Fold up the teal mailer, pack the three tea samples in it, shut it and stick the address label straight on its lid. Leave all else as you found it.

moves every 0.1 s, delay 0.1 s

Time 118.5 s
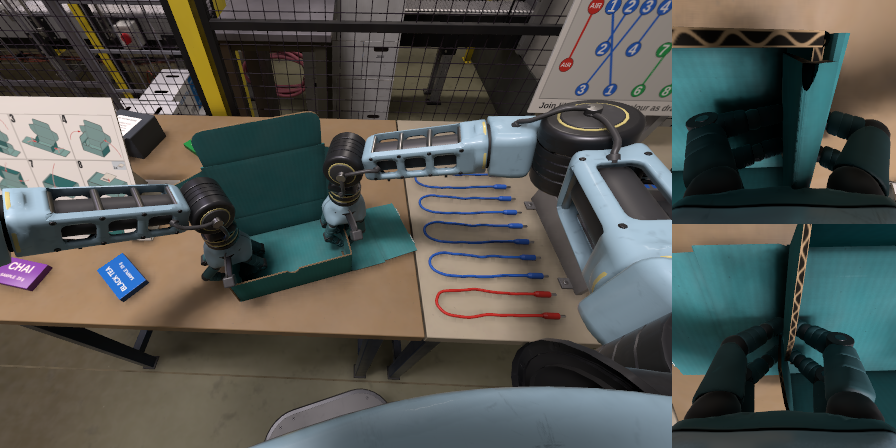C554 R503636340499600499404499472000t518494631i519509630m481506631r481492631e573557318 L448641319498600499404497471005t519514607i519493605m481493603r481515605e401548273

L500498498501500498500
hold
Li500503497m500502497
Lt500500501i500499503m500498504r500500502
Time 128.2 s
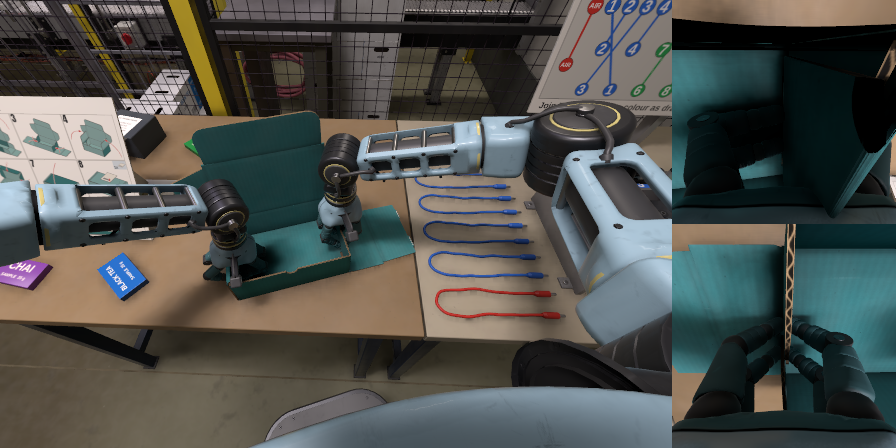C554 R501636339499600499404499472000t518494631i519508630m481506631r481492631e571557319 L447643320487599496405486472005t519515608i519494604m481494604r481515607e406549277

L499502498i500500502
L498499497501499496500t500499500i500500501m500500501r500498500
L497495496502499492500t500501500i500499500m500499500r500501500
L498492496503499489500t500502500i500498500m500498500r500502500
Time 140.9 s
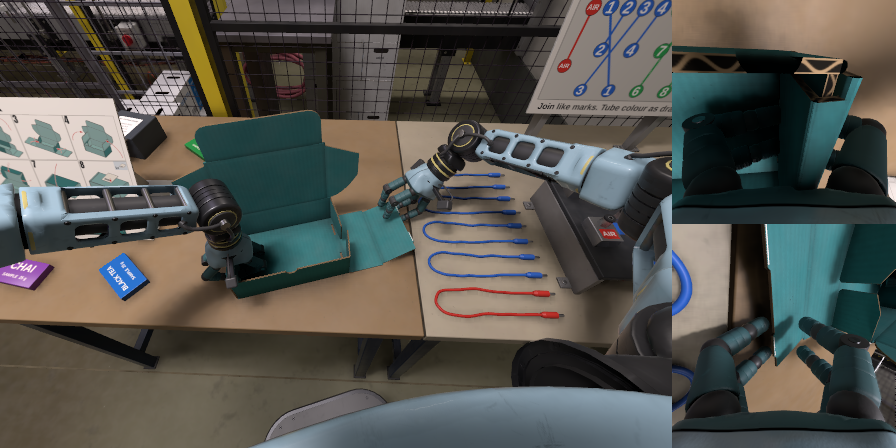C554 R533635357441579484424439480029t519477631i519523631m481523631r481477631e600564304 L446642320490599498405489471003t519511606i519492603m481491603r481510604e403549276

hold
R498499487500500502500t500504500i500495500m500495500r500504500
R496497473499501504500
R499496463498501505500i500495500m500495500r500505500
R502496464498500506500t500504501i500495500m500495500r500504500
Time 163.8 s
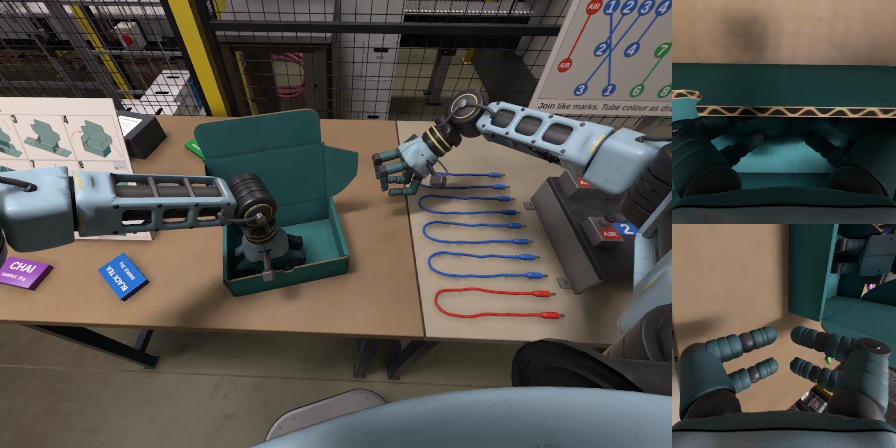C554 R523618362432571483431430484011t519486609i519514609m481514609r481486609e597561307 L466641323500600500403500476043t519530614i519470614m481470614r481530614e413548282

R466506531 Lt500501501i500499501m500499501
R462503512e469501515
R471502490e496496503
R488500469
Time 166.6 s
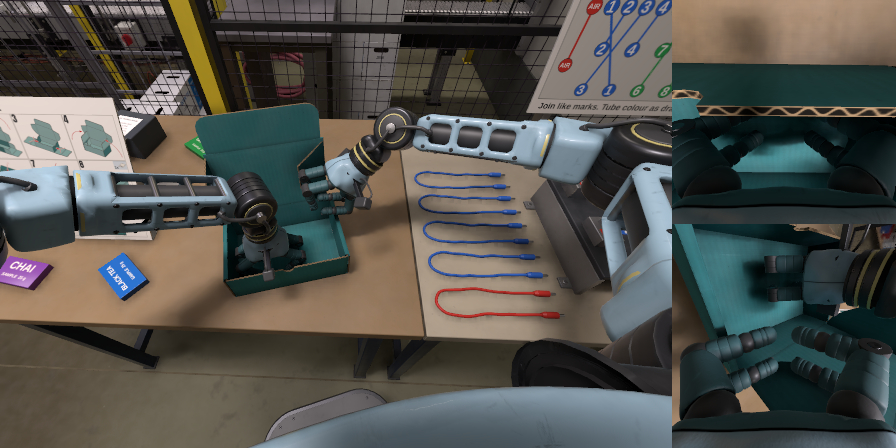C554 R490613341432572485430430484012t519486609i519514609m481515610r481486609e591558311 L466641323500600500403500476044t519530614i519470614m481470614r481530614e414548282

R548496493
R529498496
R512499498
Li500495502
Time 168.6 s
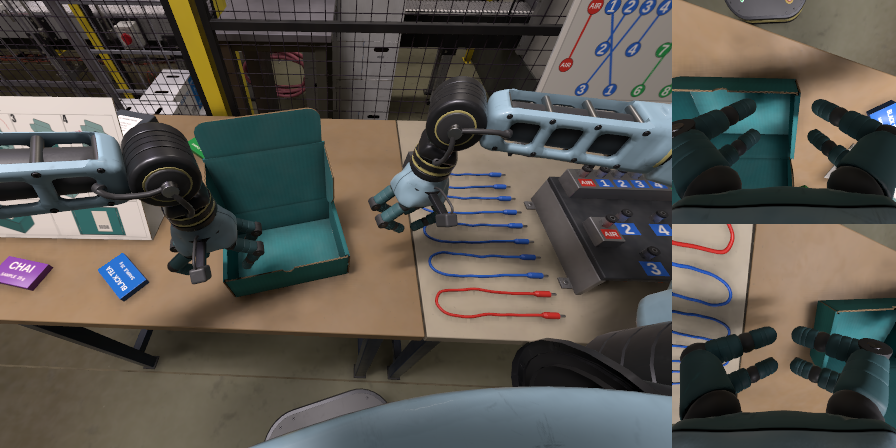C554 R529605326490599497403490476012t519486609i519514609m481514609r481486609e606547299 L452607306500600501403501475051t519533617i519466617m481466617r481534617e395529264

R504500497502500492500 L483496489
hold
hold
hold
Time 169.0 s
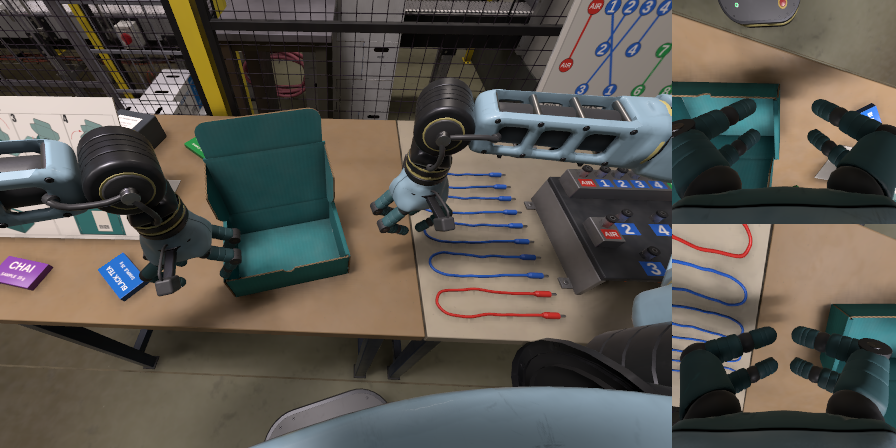C554 R531605325500600500403500476012t519486609i519514609m481514609r481486609e604546301 L446606302500600500403500475051t519533617i519466617m481466617r481534617e389528256

hold
hold
L499499498
R500500498 L498499498
hold
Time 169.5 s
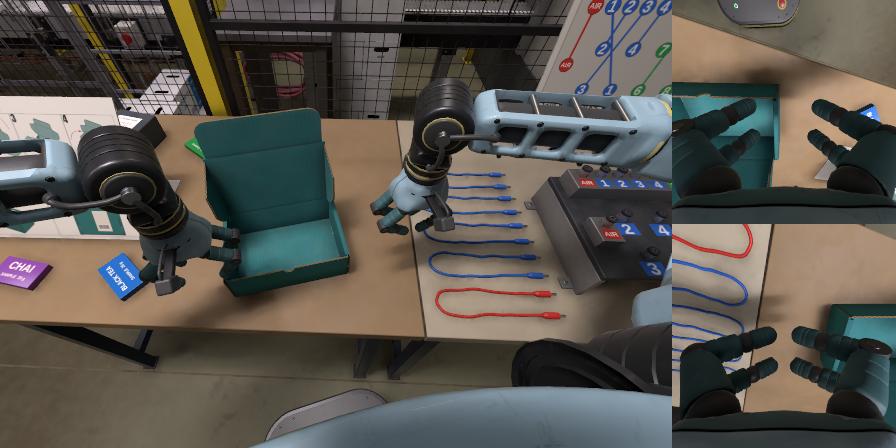C554 R531606325500600500403500476012t519486609i519514609m481514609r481486609e604546301 L446606302500600500403500475051t519533617i519466617m481466617r481534617e389528256

L499500498
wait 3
Lt500502502i500499502m500499502r500501502
Lt500509508i500491508m500491508r500509508
Lt500521513i500479513m500479513r500521513
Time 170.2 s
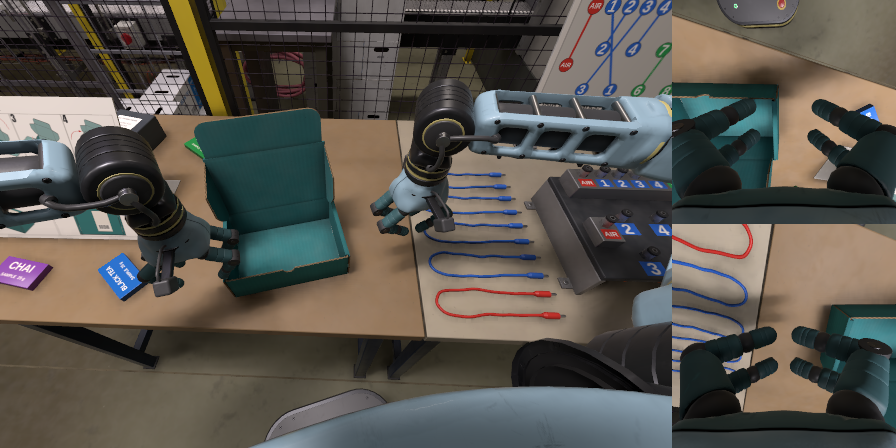C554 R531606325500600500403500476012t519486609i519514609m481514609r481486609e604546301 L446606302500600500403500475052t519534617i519466617m481466617r481534617e389528256

Lt500527512i500476513m500476513r500524513
Lt500522506i500480508m500480508r500520508
Li500485502m500485502r500515502
hold
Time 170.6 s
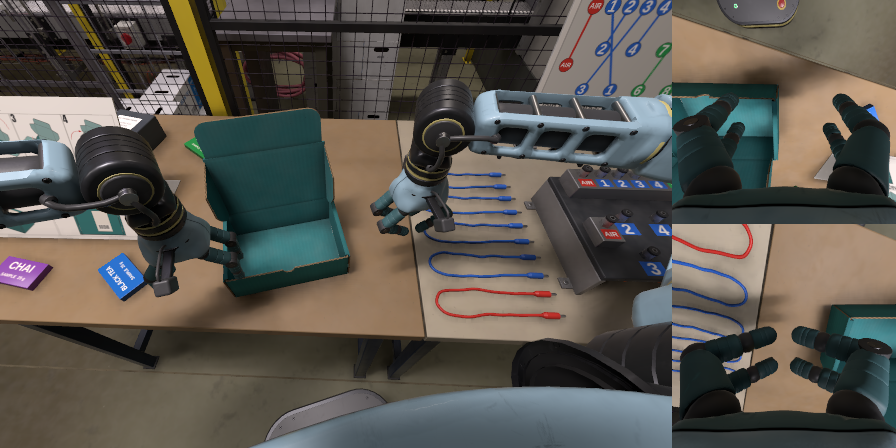C554 R531606325500600500403500476012t519486609i519514609m481514609r481486609e604546301 L446606302500600500403500475103t519562631i519442631m481442631r481558631e389528256

hold
Lt500501500
Rt500498503i500501503m500502503r500498503
Rt500488514i500512514m500512514r500488514
Rt500470521i500531522m500532522r500469521
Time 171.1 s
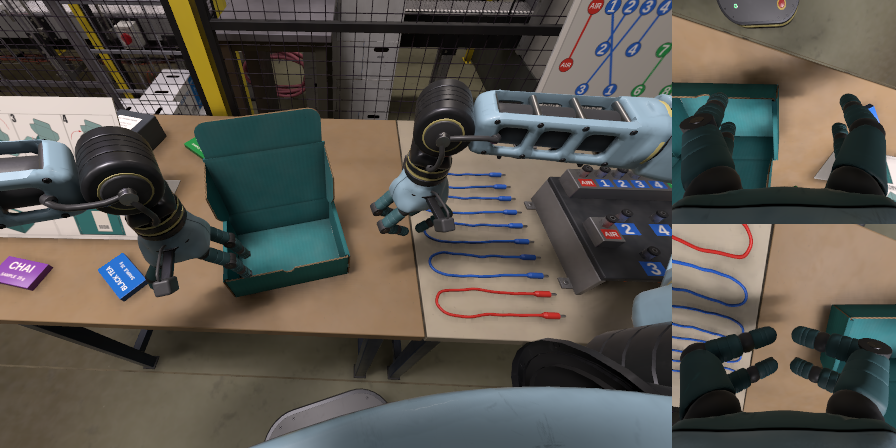C554 R531606325500600500403500476012t519486610i519515609m481514609r481485610e604546301 L446606302500600500403500475112t519566631i519434631m481434631r481566631e389528256

Rt500458518i500544519m500544519r500456518
Rt500464509i500539510m500540510r500461510
Rm500524503r500477503
Rt500489499i500513499m500513499r500487499
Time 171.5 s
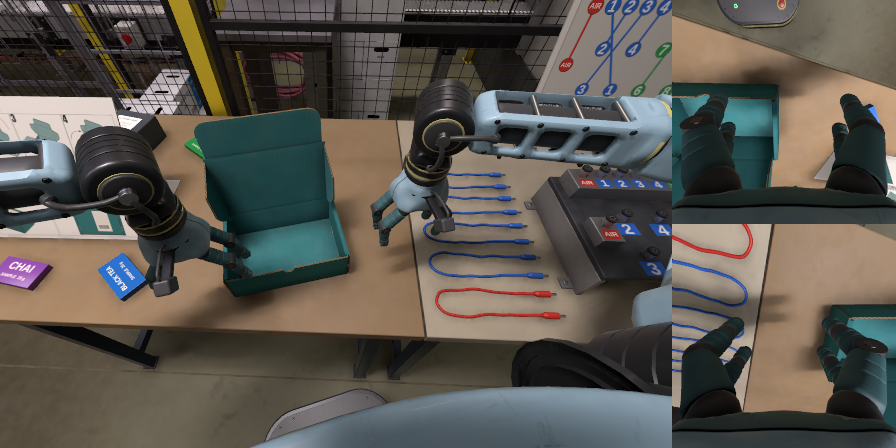C554 R531606325500600500403500476092t519445632i519554632m481554632r481446632e604546301 L446606302500600500403500475112t519566631i519434631m481434631r481566631e389528256

Rm500505499
Rr500497499
L491502501500498500500t500487500i500513500m500513500r500487500
L477505505500493500500
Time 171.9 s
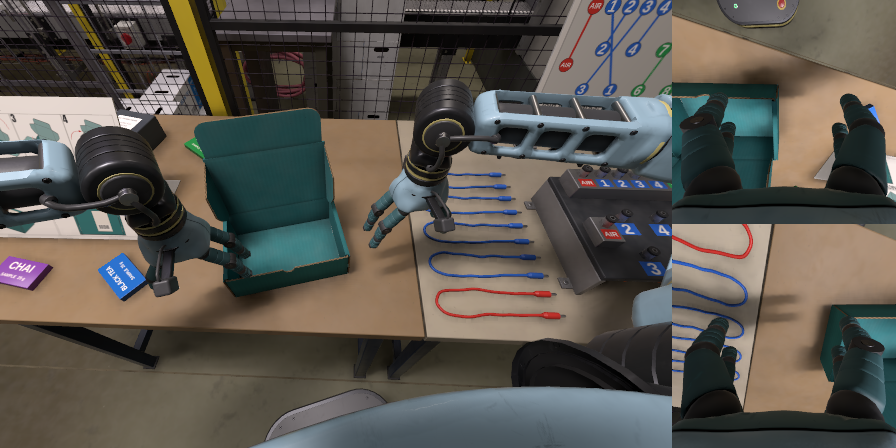C554 R531606325500600500403500476111t519434631i519566631m481566631r481434631e604546301 L446606302500600500403500475112t519566631i519434631m481434631r481566631e389528256

L460509509500488500500t500488500i500512500m500512500r500488500
L449512511500484500500t500489500i500511500m500511500r500489500
R499499498 L442514512500481500500t500496501i500506501m500506501r500495501
L440515513500480500500t500484500i500523500m500523500r500477500e487510481
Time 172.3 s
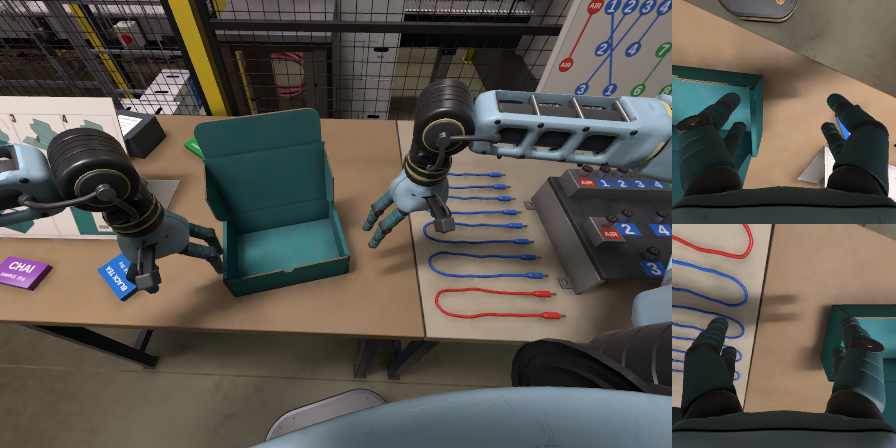C554 R531606325500600500403500476111t519434631i519567631m481566631r481434631e604546301 L435608305501600500407500464087t519551631i519448631m481448631r481552631e385531251

L439515514500480501500t500497500i500504500m500504500r500496500
L439514514500481501500r500499499
L440514514501481501500i500494499m500494499
L439514514501481501500
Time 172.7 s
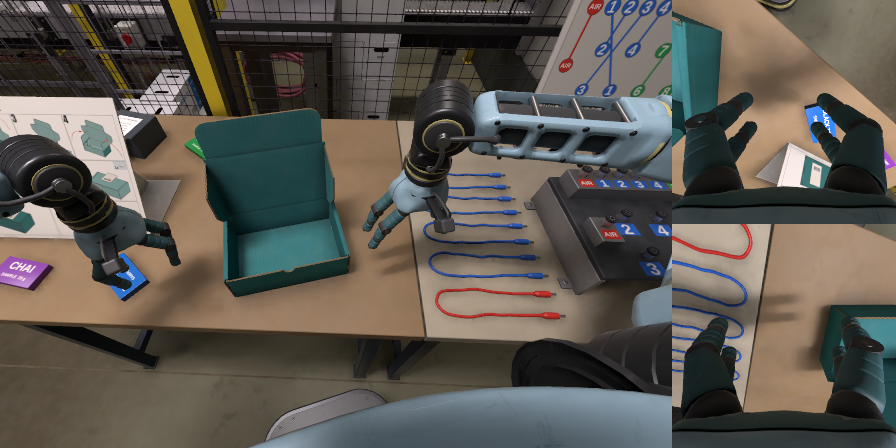C554 R531606325500600500403500476111t519434631i519567631m481566631r481434631e604546301 L414614310501600499418500443069t519543631i519458632m481458632r481542632e381535245

L444513513501482501500
L452511511500484501500
L466508508501488501500
L481504504
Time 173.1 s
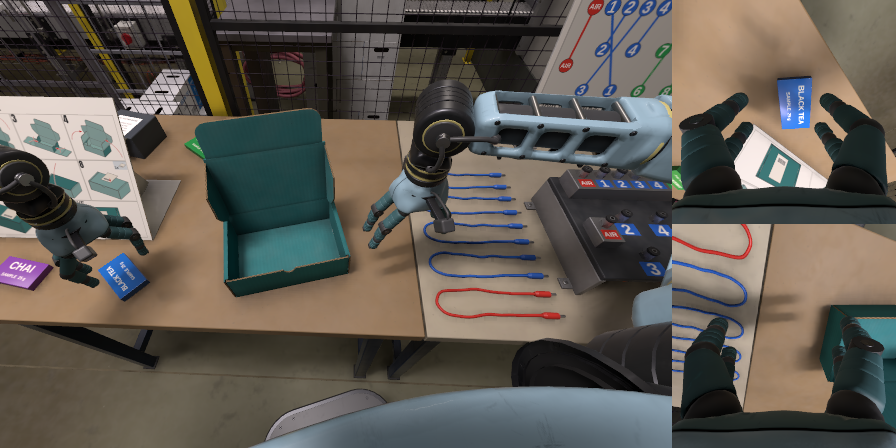C554 R531606325500600500403500476111t519434631i519567631m481566631r481434631e604546301 L394619314501600499432500427074t519545631i519455631m481455631r481545631e379539243

hold
hold
L501499499500500501500
hold
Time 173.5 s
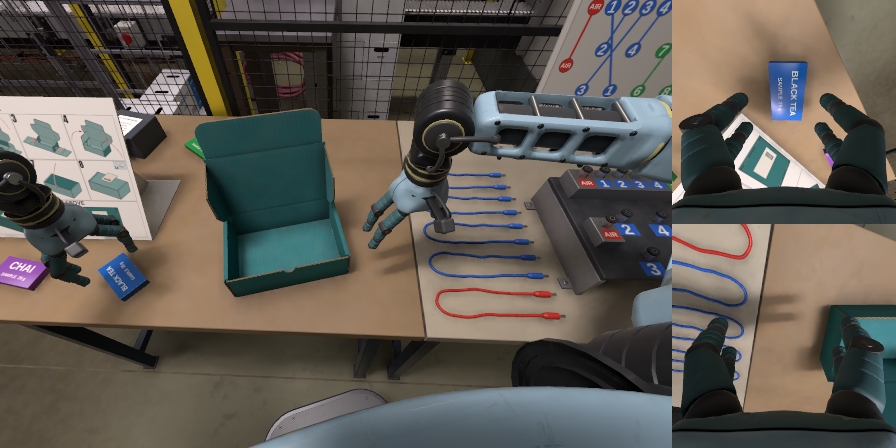C554 R531606325500600500403500476111t519434631i519567631m481566631r481434631e604546301 L389620315501600500436501423074t519545631i519455631m481455631r481545631e379540243

hold
L497510500
L493521500e500513504
L492530499
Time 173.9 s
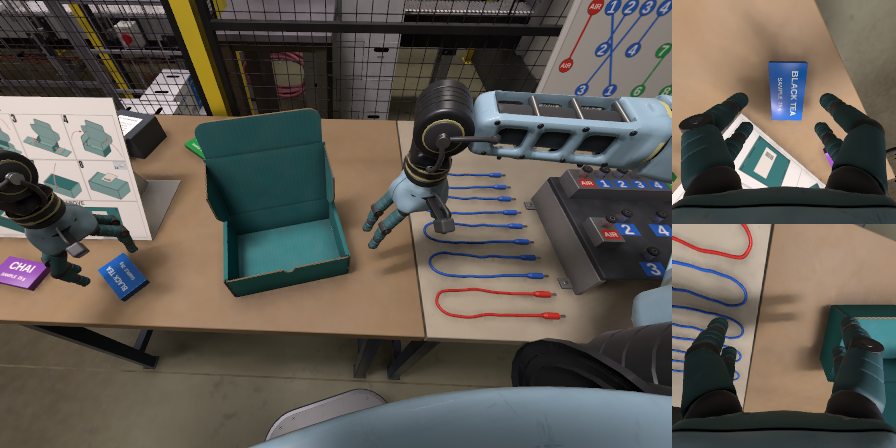C554 R531606325500600500403500476111t519434631i519567631m481566631r481434631e604546301 L389620316500600500436500423074t519545631i519455631m481455631r481545631e379540243

L494532499
L498533499
L500531499
L501521499
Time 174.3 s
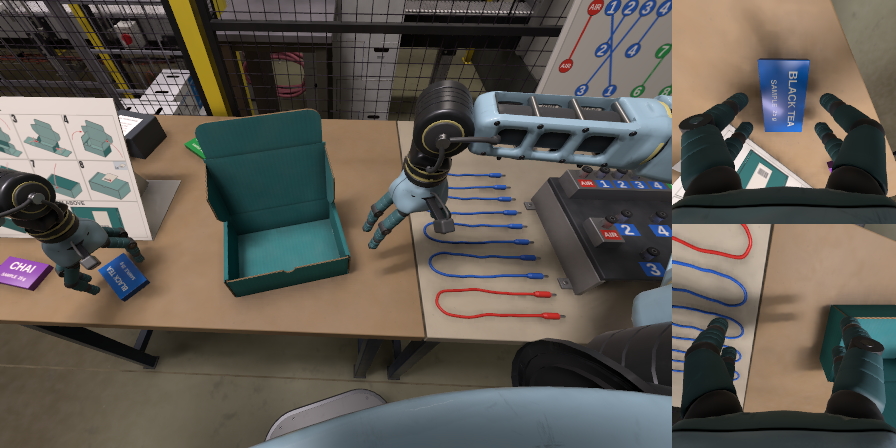C554 R531606325500600500403500476111t519434631i519567631m481566631r481434631e604546301 L387632316500600499436500423074t519545631i519455631m481455631r481545631e380546246

L500510499
hold
Lt500495500i500506500m500506500r500494500
Lt500489500i500512500m500512500r500488500
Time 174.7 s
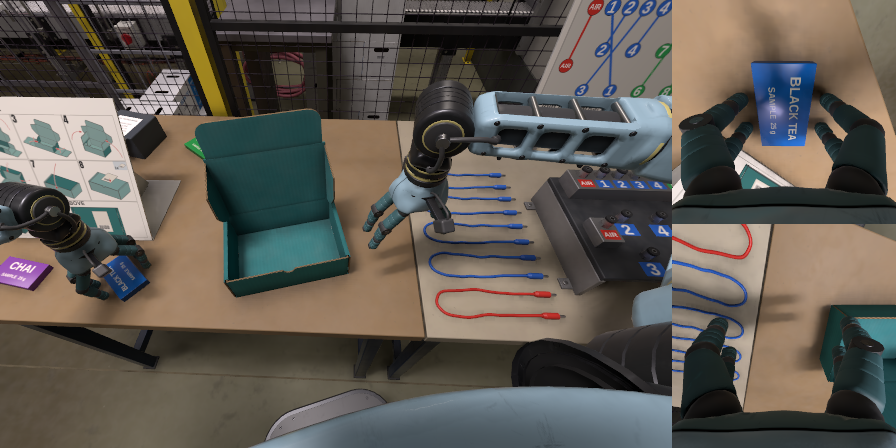C554 R531606325500600500403500476111t519434631i519567631m481566631r481434631e604546301 L387637316500600500436500423074t519545631i519455631m481455631r481545631e380548247

Lt500489500i500512500m500512500r500488500
Lt500489500i500512500m500512500r500488500
Lt500498500i500504500m500504500r500496500
Lt500495499i500508499m500508499r500492499
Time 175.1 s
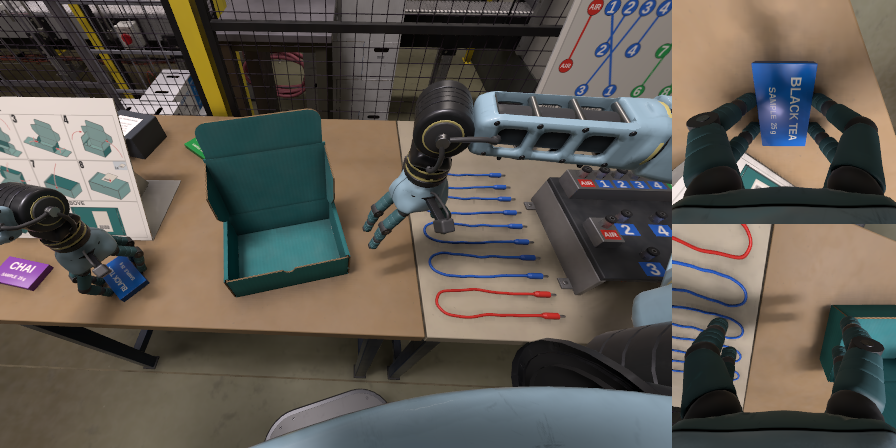C554 R531606325500600500403500476111t519434631i519567631m481566631r481434631e604546301 L387637316500600500436500423053t519534632i519466631m481466631r481534631e380548247

Lt500492498i500514497m500513497r500487497
Lm500514497
L501497499
L501485499
L500471499i500512498m500512498r500487498
L500460499
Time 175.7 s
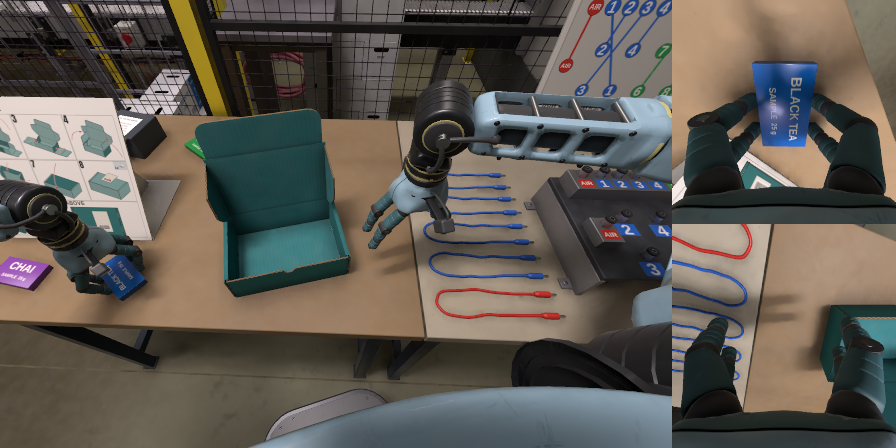C554 R531606325500600500403500476111t519434631i519567631m481566631r481434631e604546301 L387635315500600500436500423051t519534631i519467631m481467631r481534631e380548246

L500457499
L501456499
L501459499
L501471499
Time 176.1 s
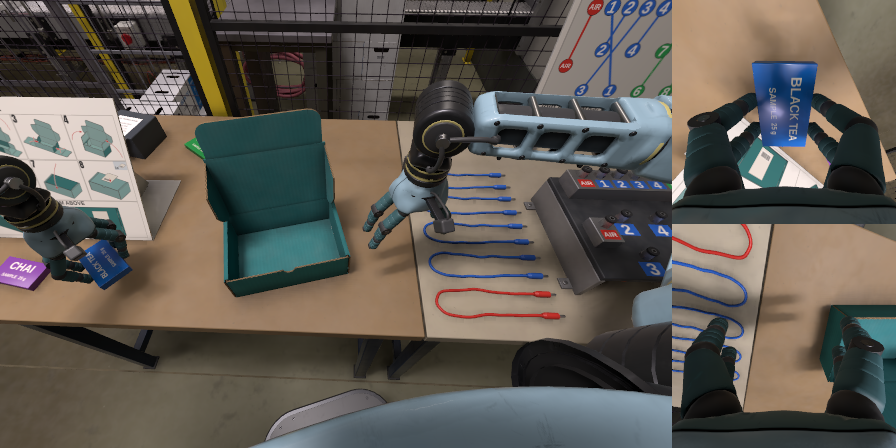C554 R531606325500600500403500476111t519434631i519567631m481566631r481434631e604546301 L387620316500600501436500423051t519534631i519467631m481467631r481534631e379543243

L500485499
hold
hold
hold
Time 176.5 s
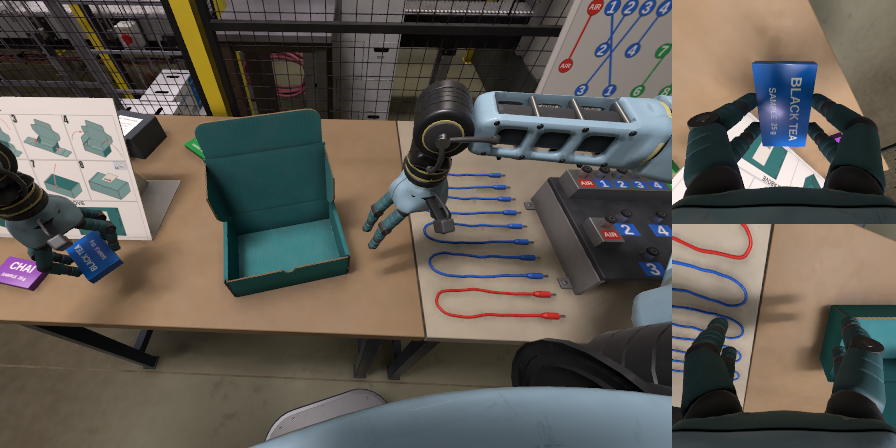C554 R531606325500600500403500476111t519434631i519567631m481566631r481434631e604546301 L387615316500600500436500423051t519534631i519467631m481467631r481534631e378541241

L501499499
hold
L502499499
L502499500
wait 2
